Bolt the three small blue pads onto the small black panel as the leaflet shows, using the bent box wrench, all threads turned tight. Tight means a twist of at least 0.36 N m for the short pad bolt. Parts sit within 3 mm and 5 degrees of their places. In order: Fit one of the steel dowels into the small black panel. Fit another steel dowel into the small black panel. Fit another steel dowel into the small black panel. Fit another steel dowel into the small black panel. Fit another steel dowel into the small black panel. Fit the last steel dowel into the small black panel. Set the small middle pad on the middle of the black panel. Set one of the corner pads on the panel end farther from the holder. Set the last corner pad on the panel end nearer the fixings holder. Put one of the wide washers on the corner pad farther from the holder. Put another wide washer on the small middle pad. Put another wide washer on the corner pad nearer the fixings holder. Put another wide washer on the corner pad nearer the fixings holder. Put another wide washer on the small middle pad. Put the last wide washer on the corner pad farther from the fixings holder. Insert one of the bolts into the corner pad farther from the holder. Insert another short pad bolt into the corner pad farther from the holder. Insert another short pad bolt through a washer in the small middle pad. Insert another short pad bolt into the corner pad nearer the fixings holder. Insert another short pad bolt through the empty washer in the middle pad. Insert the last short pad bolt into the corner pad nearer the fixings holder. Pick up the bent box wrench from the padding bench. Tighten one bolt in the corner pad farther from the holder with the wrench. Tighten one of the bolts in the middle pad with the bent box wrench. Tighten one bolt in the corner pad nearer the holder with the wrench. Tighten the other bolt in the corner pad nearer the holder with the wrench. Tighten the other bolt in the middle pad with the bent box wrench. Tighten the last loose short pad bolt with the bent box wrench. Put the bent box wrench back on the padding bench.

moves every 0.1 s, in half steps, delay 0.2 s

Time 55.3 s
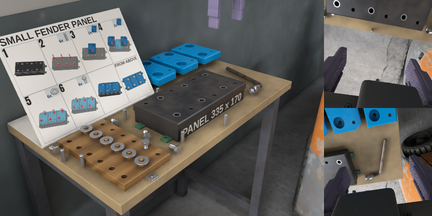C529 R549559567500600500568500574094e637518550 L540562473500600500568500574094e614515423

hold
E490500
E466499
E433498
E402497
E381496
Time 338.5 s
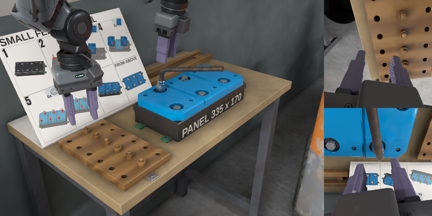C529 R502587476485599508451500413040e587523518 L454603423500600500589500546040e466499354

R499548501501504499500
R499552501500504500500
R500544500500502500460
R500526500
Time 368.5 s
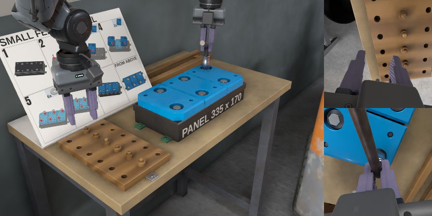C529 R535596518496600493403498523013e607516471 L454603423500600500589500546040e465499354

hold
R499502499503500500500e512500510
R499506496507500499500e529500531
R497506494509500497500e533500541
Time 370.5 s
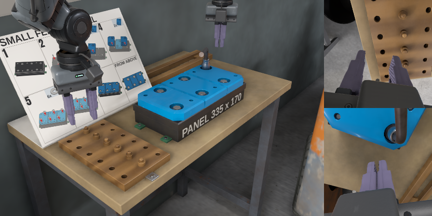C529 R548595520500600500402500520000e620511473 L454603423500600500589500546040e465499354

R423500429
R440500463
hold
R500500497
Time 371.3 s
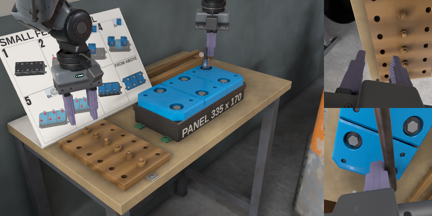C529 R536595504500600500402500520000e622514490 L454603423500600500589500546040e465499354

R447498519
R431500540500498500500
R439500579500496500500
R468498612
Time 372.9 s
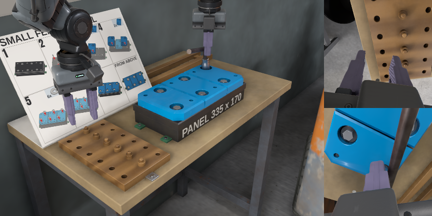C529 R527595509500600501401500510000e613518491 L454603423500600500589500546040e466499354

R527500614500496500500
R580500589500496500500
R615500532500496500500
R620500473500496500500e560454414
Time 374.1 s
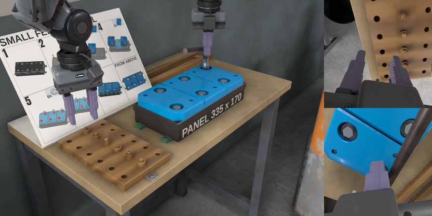C529 R527595509501600501400501501000e612518491 L454603423500600500589500546040e465499354

R530500611
R582498591501496501500
R616500531
R620502470500496500500e560452414
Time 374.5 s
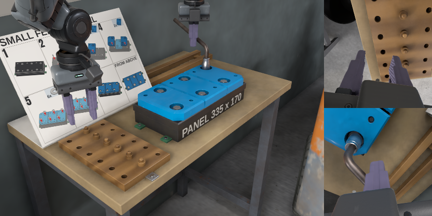C529 R530595531500600500400500498000e603520481 L453602424500600500589500546040e465499354

R586502417501496499500e585444448
R529500385503496500500
R463498387500496500500
R418500409497496500500
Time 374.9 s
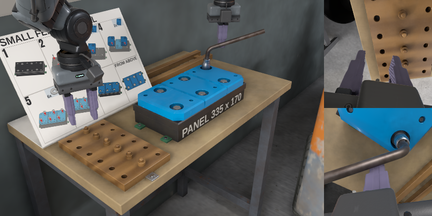C529 R547595517499600501400499496000e620510472 L454603423500600500589500546040e466499354

R386500472499496499500
R383500530499496499500
R412500582499496501500
R469498614499496501500
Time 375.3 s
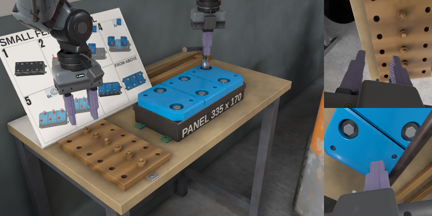C529 R526595510500600500400500493000e611519490 L454603423500600500589500546040e466499354

R536498614500496500500
R585500585500496500500
R617502522501496501500
R620500465503496500500e562452412
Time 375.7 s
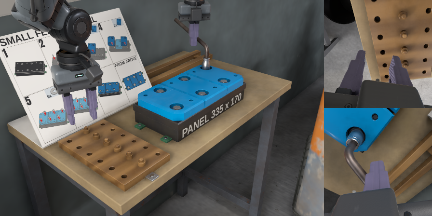C529 R531595532500600499401500489000e603520481 L453603424500600500589500546040e465499354

R582500415501496499500e585446448
R528500386500496500500e597454508
R493500402e575476551
R474500434500498500500e532502561
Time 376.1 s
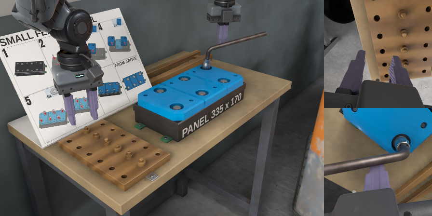C529 R548595516500600500401500486000e620509471 L454603423500600500589500546040e465499354

R465500462e503514550
R470496476e493514537
R486480488e501504524
R496464501500498500540
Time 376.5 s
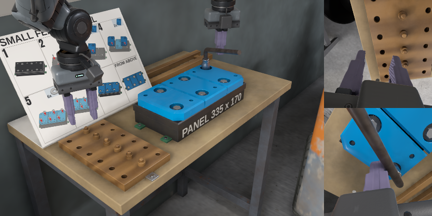C529 R542595506500600500401500485000e624511482 L454603423500600500589500546040e465499354

R491464517507494502500
R476474530517488503500
R473486539520484504500
R477496540520484504500
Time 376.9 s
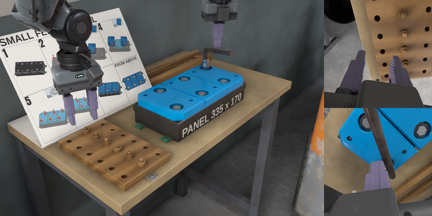C529 R539588509498600507402500480003e626511498 L454603423500600500589500546040e465499354

R486500524511490503500
R495500510504498502500
hold
R500500500
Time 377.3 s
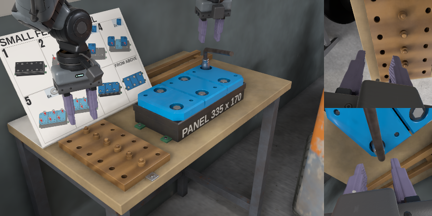C529 R536587514496599516404500473040e624511514 L454603423500600500589500546040e465499354

hold
hold
hold
R496524498500492500500
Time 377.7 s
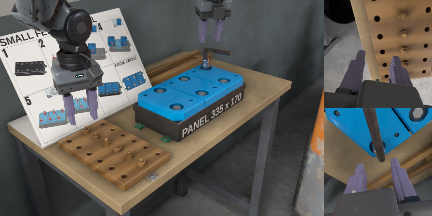C529 R536587514496599516404500474040e624511514 L454603423500600500589500546040e465499354

R490548498500486500500
R493554496
R500546500500498500490e490508469
R508526503e501502477
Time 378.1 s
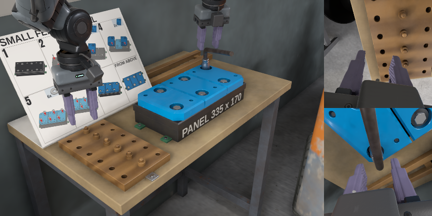C529 R535595514495599516405500468040e622513508 L454603423500600500589500546040e465499354

R511508503500500500460e509496489
R510500505
hold
hold
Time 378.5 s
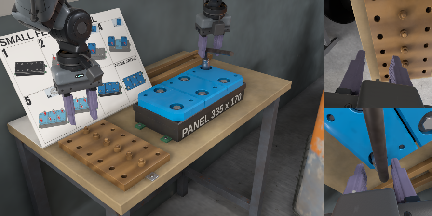C529 R537599515495599516405500467033e623513505 L454603423500600500589500546040e466499354

hold
hold
hold
hold
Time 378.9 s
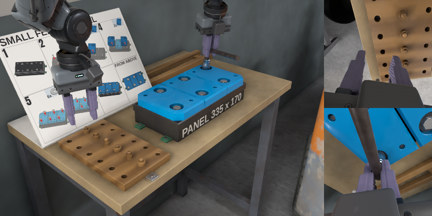C529 R537599515495599515405500467013e623513505 L454603423500600500589500546040e466499354

R494500505492524500500
R490498512482548498500
R491498514479556498500
R494498514480554499500
R495498510487556501500
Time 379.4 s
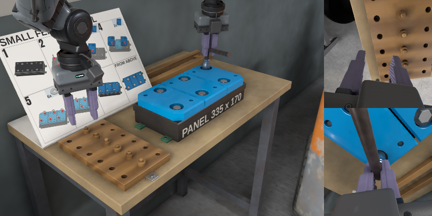C529 R535598516499600506400500490013e617516486 L454603423500600500589500546040e466499354

R496498507497556500500
R497498506501554501500e482502484
R497498506501552501500
R497498506500540500500
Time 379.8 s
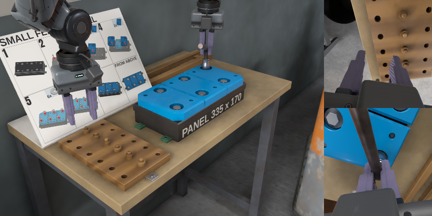C529 R534598517500600498404500527013e610516477 L454603423500600500589500546040e466499354

R498498504500528500500
hold
hold
R501498504501498499500
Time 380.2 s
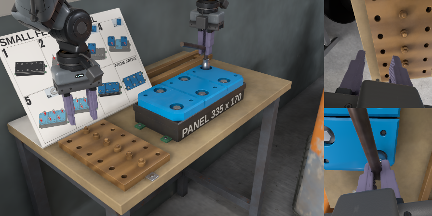C529 R534598517499600499415500553013e607517475 L454603423500600500589500546040e466499354

R500498503501492499500
R494496500507492496500
R493496496513496493500
R490498493516498493500
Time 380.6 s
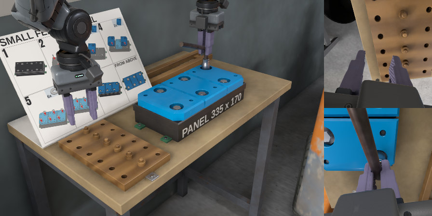C529 R533598517500600499415500552013e610518480 L454603423500600500589500546040e465499354

R495500494516500493517
R497500497510500496500
hold
hold
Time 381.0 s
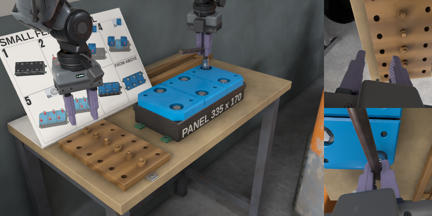C529 R533598516506599510413500550013e612519497 L454603423500600500589500546040e465499354

R500500500
hold
hold
R500486500
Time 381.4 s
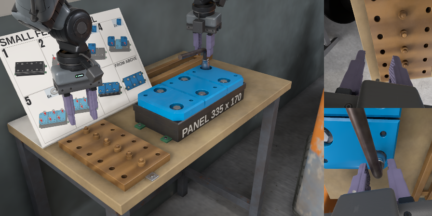C529 R533598516506599511414499551030e612519498 L454603423500600500589500546040e466499354

R500472500
R501466501
R499464499501500501514
R499464493508502520500e534484501
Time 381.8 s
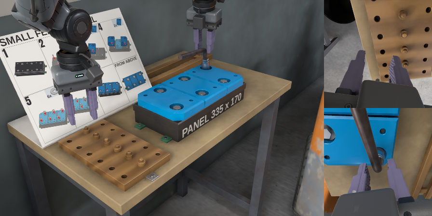C529 R533593516506599511414499551030e614518504 L454603423500600500589500546040e466499354

R499466487514502542500e571466447
R502482482521502554500e597442423
R499498484526502563500
R498506480526502569500
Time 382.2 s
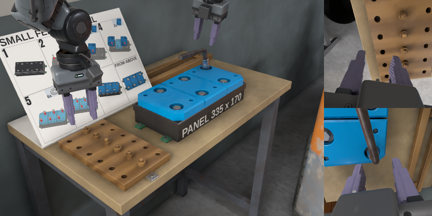C529 R533587514480596521418472550044e627511497 L454603423500600500589500546040e465499354

R499508476524502570500
R502508476524502570500
R504506477527502570500
R506502478529504569500
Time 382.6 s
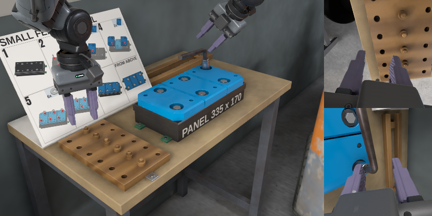C529 R532588509437568538446427542044e639501493 L454603423500600500589500546040e465499354

R509500475527504567500
R508500476527502565500
R509500481526502560500
R509512481522500550500
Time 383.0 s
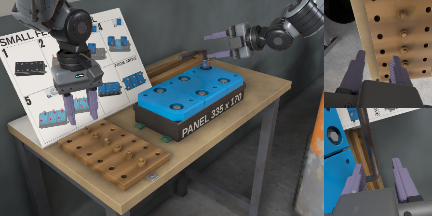C529 R534589504415519549492403524044e629507482 L454603423500600500589500546040e466499354

R508528482517500536500
R505524487509500522500
R502510493503500509500
hold
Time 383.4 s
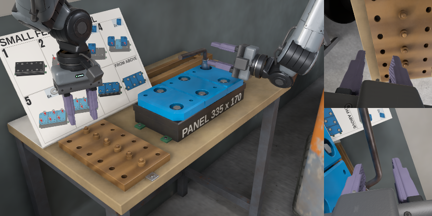C529 R535593501414488550521403512044e606516471 L453602423500600500589500546040e466499354

hold
R474496510502502496500
R451494521502504493500
R448494527
